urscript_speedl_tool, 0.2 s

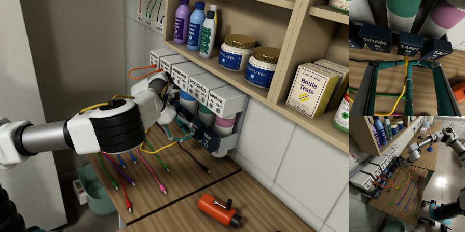R 102 670 893, 58 78 24, 25 11 -96, 8, tips 0 -13 197, 8 6 197, 2 8 194. Base. Camera 780, 4 54 84, 100 -8 0

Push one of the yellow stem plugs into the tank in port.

speedl(in_tool([0.027, -0.010, 0.027, 0.00, 0.00, 0.00]), a=5)
rq_move(175)
set_thumb([0.000, 0.000, 0.000])
set_index([0.000, 0.000, 0.000])
set_middle([0.000, 0.000, 0.000])
set_base([0.000, 0.000, 0.00])
